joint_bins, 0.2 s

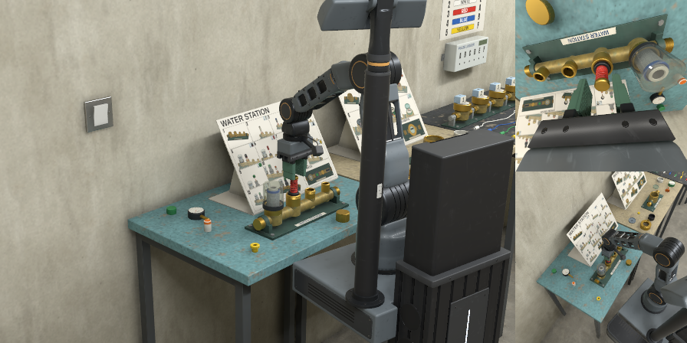R joints -1 5 119 0 56 -10, 424 9 147, 0 0 -100, -20 98 0, 35. Torso joints 481. Camera -1162 1212 885, 78 -53 -35, -56 -83 0

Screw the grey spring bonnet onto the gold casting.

138 121 121 128 142 109 146 128
